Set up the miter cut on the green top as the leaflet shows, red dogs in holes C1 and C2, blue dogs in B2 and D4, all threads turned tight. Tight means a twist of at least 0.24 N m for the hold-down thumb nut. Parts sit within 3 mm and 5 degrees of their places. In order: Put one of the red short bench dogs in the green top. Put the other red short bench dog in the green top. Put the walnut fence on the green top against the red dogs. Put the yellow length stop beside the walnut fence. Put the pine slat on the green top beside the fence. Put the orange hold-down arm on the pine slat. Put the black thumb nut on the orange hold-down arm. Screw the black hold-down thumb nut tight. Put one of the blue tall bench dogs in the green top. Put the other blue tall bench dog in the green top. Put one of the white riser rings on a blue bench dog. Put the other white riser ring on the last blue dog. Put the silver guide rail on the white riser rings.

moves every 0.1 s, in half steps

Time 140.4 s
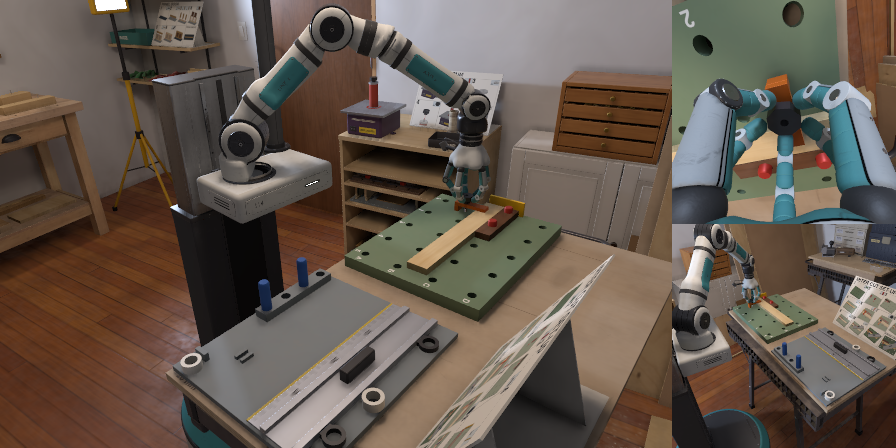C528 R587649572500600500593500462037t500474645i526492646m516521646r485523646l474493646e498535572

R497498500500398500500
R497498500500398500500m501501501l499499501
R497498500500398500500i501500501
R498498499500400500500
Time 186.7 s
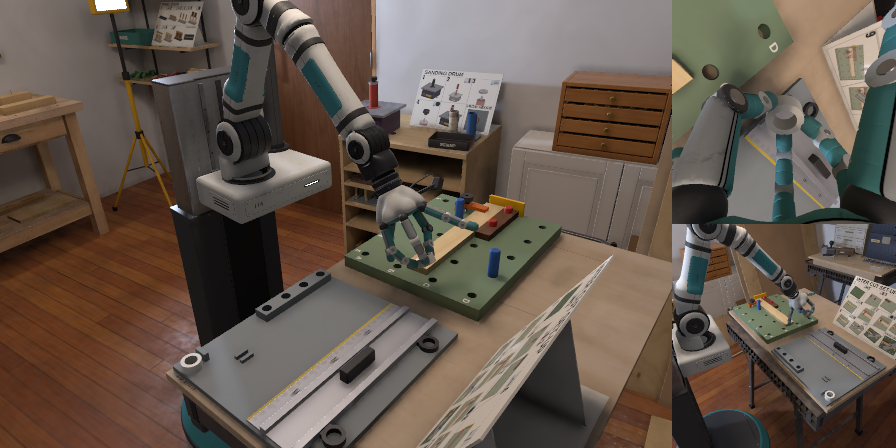C528 R542636476541582461437495423032t500476648i613463629m515519648r487519648l390464631e460517551

R553490619520508485500
R553490619521508486500
R553490619522506489500
R555490620523506493500
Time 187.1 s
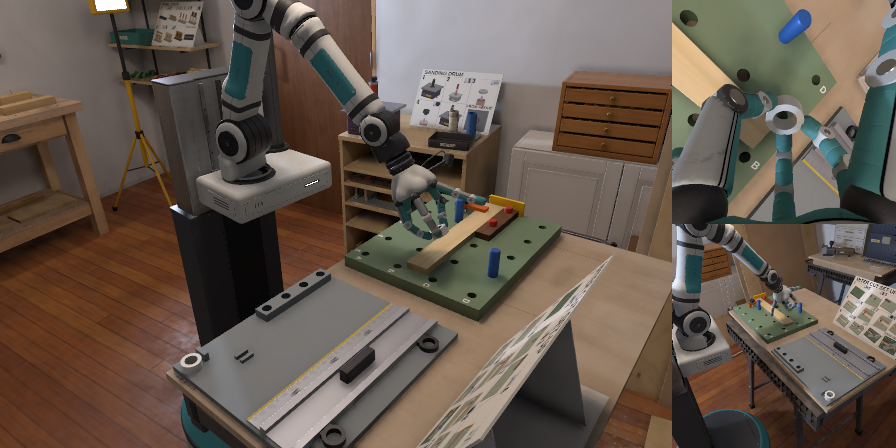C528 R553634502547583471432512427032t500476648i613463629m515519648r487519648l390464631e459515559

R556488619527506498500
R558488617530508511500
R558488617533508526500
R558488617530508539500
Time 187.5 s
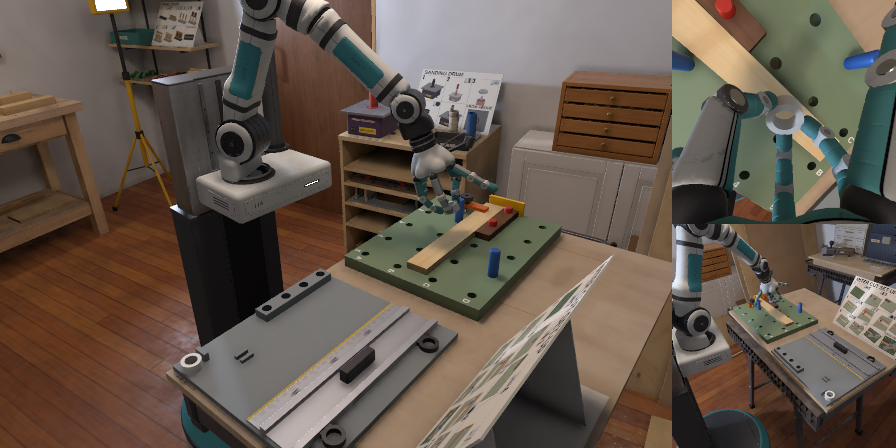C528 R566632528534593486426518436032t500476648i613463629m515519648r487519648l390464631e463515563

R559488616527510547500
R555490610521510545500
R550494601516508538500
R538508584509506527500
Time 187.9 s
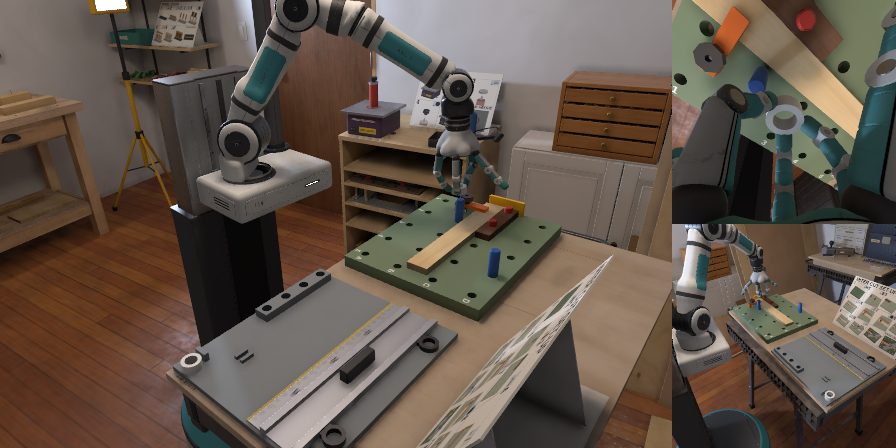C528 R577632552504600497418502443032t500476648i613463629m515519648r487519648l390464631e481523566

R527522560505504517500
R514528531
R504528511502502501500
R499516502
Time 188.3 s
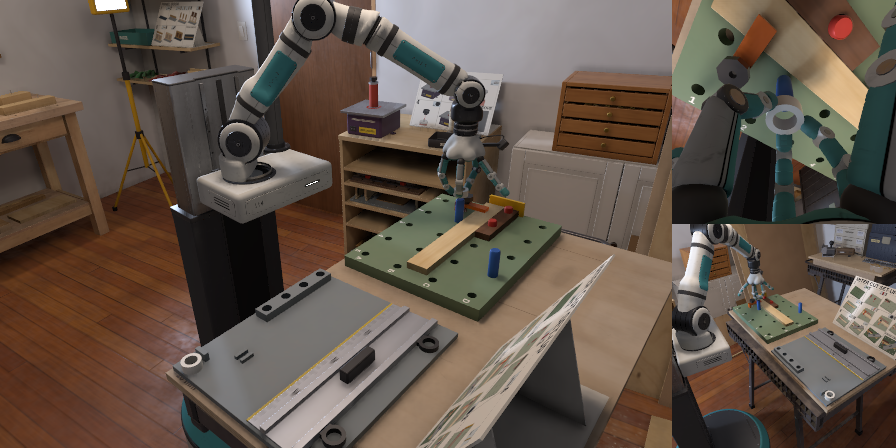C528 R579638558499600498417498444032t500476648i613463629m515519648r487519648l390464631e489528568

hold
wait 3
R496498499
R494498498
hold
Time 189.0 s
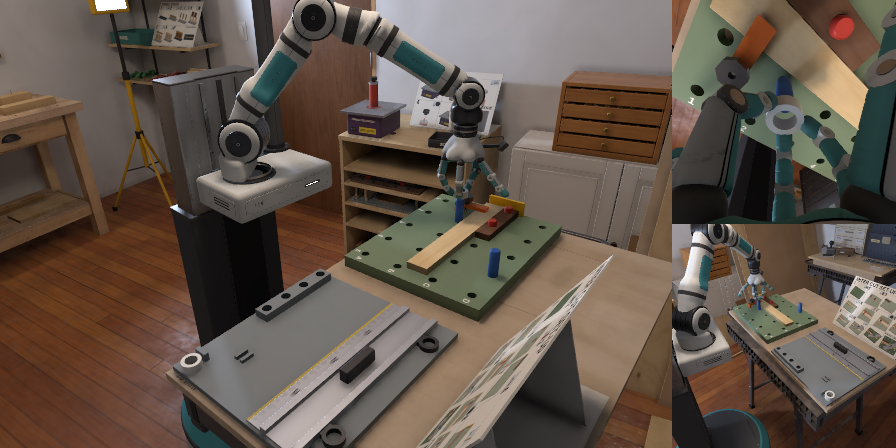C528 R579638558499600499417498444032t500476648i613463629m515519648r487519648l390464631e489528567

hold
hold
R497502500
R498508499
R498510499
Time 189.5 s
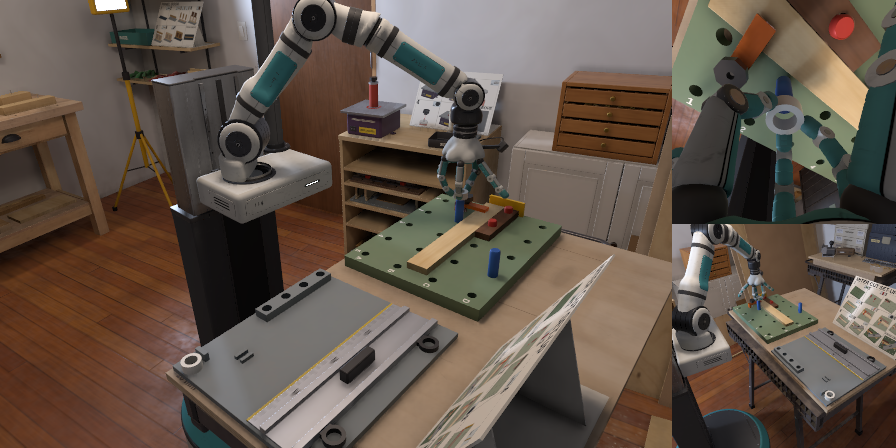C528 R579639557499600499417498444032t500476648i613463629m515519648r487519648l390464631e490528567

R497510500
R497518500
R497528500
R497532500
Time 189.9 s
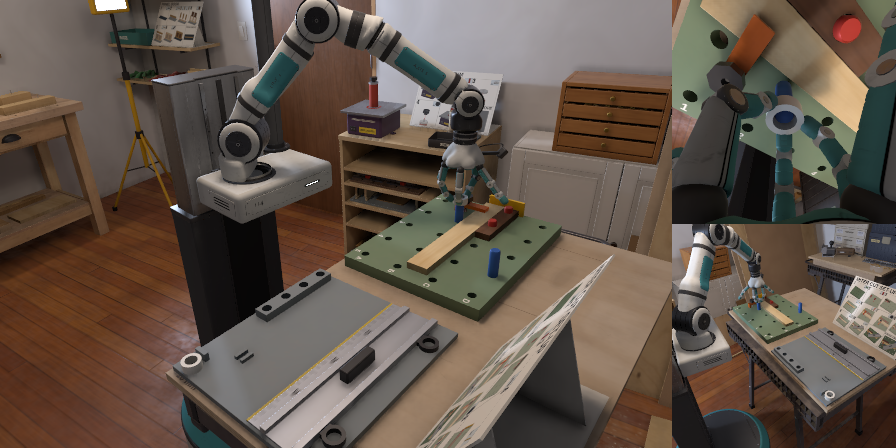C528 R579644557499600499417498444032t500476648i613463629m515519648r487519648l390464631e492530567

R497532500
R497530500
R497530500
R497530500
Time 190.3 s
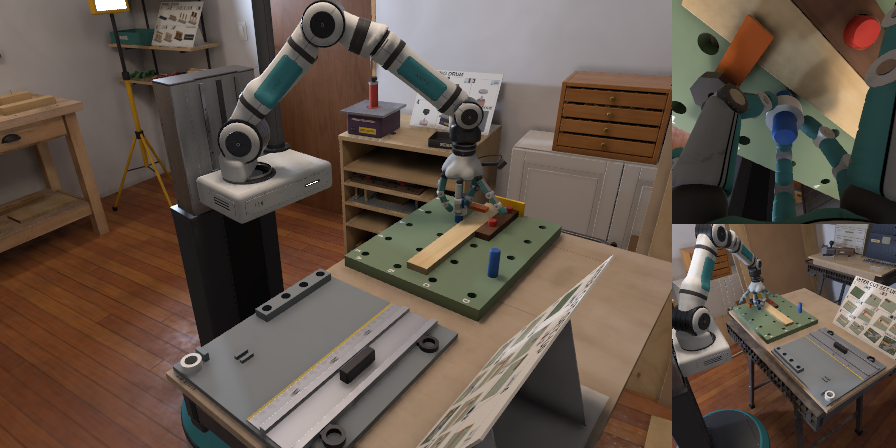C528 R579650558499600499417498444032t500476648i613463629m515519648r487519648l390464631e495532567

R497528500
R497522500
R496514499
hold
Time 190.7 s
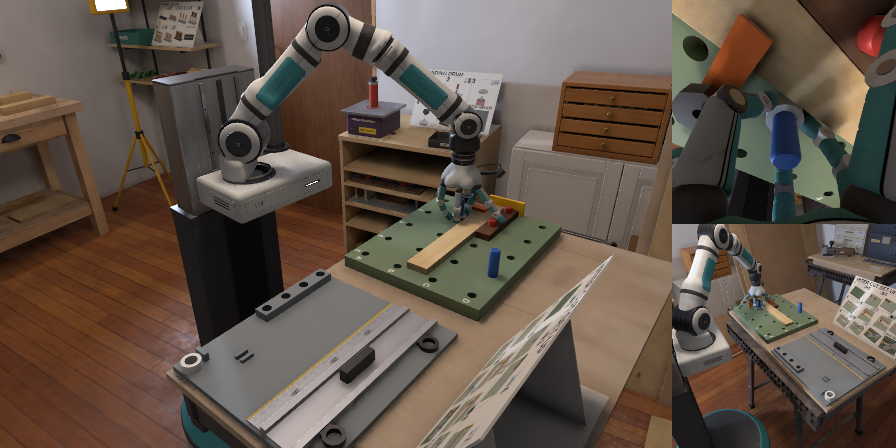C528 R579656558499600499417498444032t500476648i613463629m515519648r487519648l390464631e497534567

hold
R497498500
hold
Rt500490500i505499495m503504500r495506500l498500499
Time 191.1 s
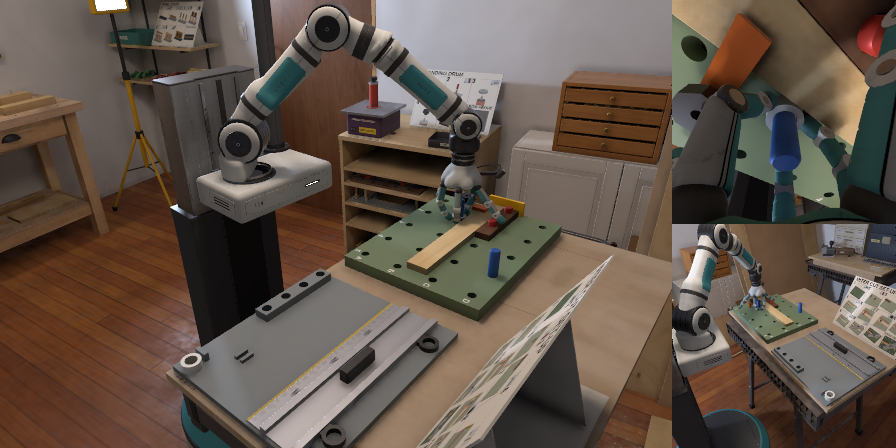C528 R579657557499600499417498444032t500476647i613463629m515519648r487519648l390464631e497534567

Rt500488498m505507500r496506499
Rt500490497i505499495r496506499
Rt500493499r497505500
Rt500501501m500501500r499502501
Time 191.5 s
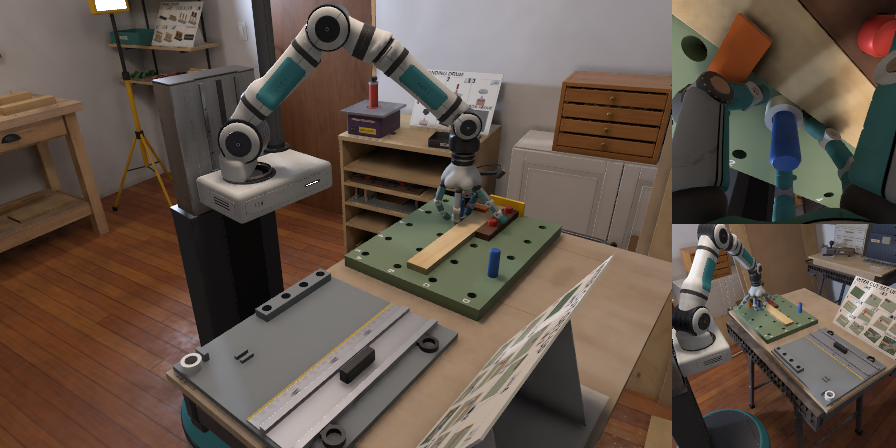C528 R579657557499600499417498444047t500466645i616462625m519525648r483524647l388464629e497534567

Rt500503501i500500499m499499499
Rt500504501m498498499r500499500
Rt500503500i498500501m499499499
Ri496501503
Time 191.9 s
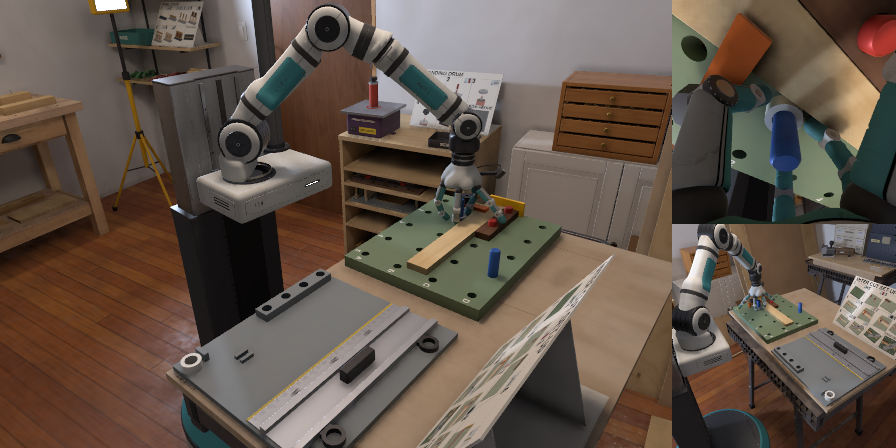C528 R579657557499600499417498444046t500468646i614463627m518525647r482525647l388464629e497534567

hold
hold
R497482500t500501500i502500500l499499500
R497462500
R497444500
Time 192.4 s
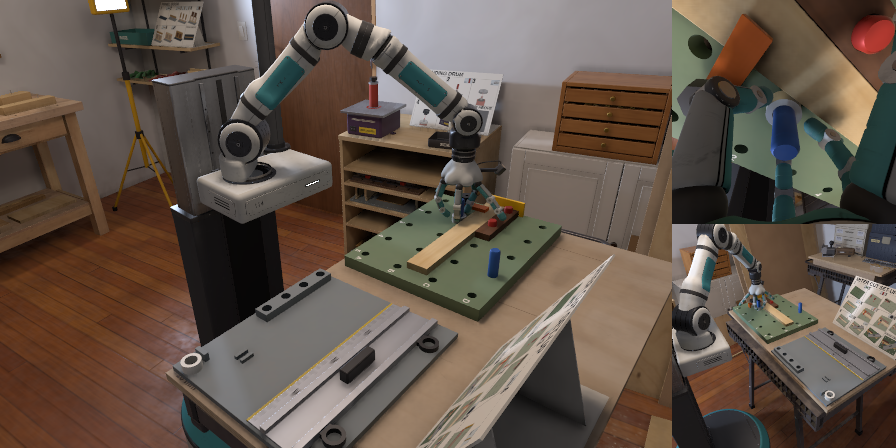C528 R579653558499600499417499444045t500470646i613463629m518524647r482525647l387463629e495533567

R497434498
R487422484501502496500
R473418466499506489500
R449440436496510476500
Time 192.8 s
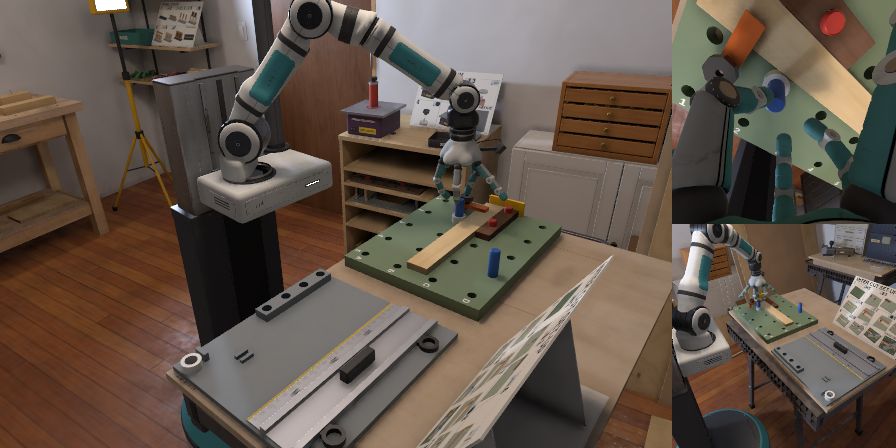C528 R577637554503600498416502446044t500470646i613464629m518524647r482525647l387463629e486525566

R427472412492514465500
R417492398488516457500
R417498398486516453500
R419500400484518456500
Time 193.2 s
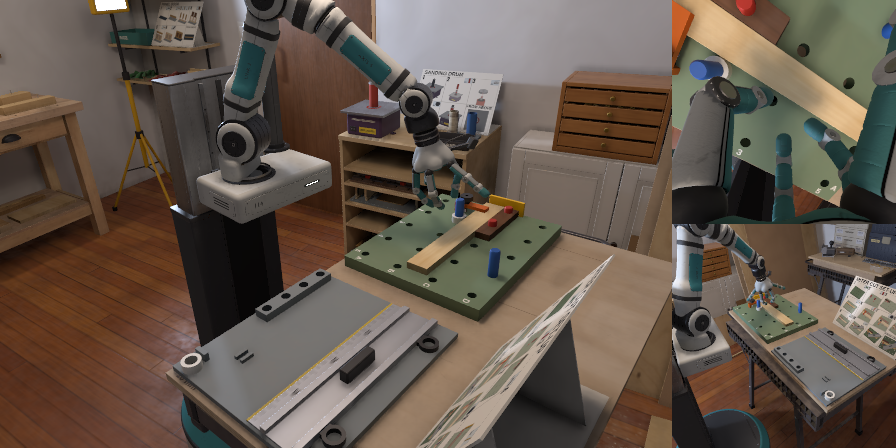C528 R564634536529595491414521453044t500470646i613464629m518524647r482524647l387463629e462515565

R420500398482520465500
R422500399485520478500
R420500398489522491500
R417500398493524499500
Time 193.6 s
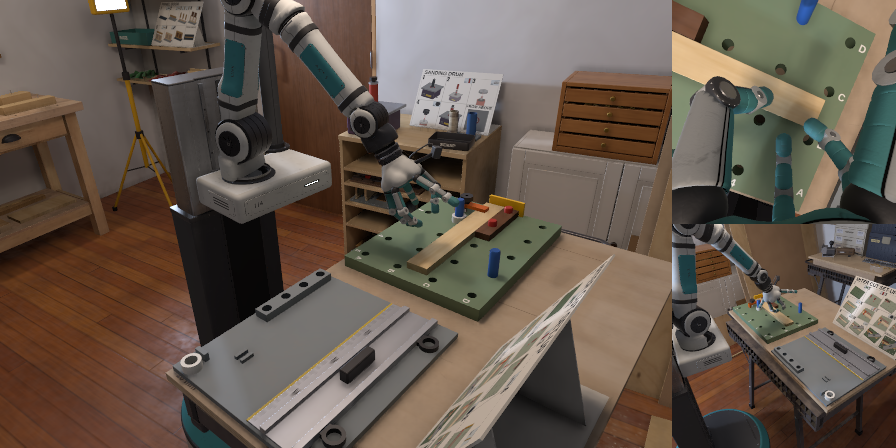C528 R545634511546585474414536464044t500470646i613464629m518524647r482524647l387463629e451512565

R416498400495524503500
R412498402495524503500
R407500405498524503500
R404500408498526503500
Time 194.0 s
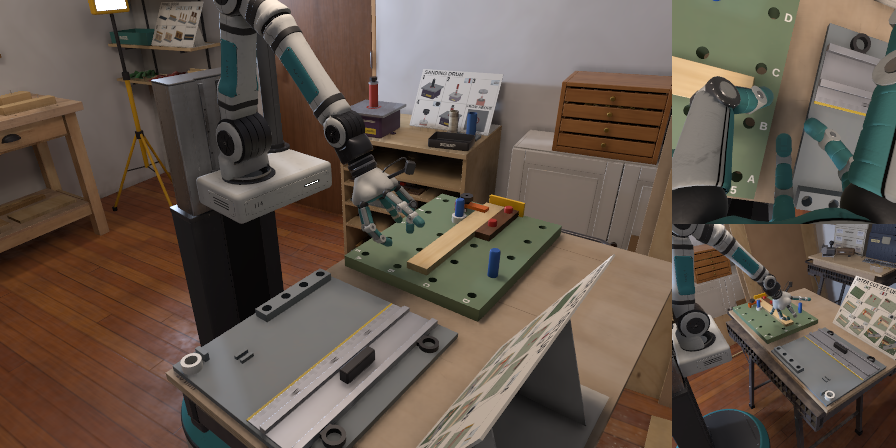C528 R526634490540584464408534479044t500470646i613464629m518524647r482524647l387463629e447512564

R402498412496526505500
R398498416496526505500
R394498418496526505500
R391498421496524505500
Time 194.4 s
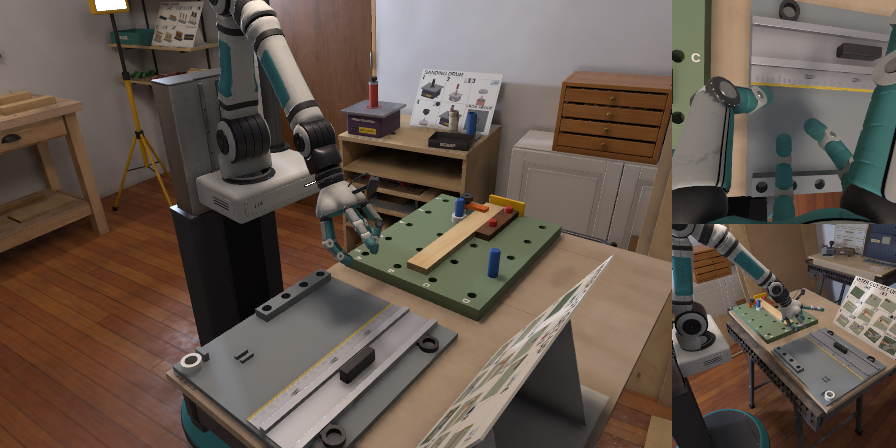C528 R505634472530584455405532496044t500470646i613464629m518524647r482524647l387463629e445512562

R390500426498524506500
R387500430498526506500
R384500434499526504500
R380498438501524506500
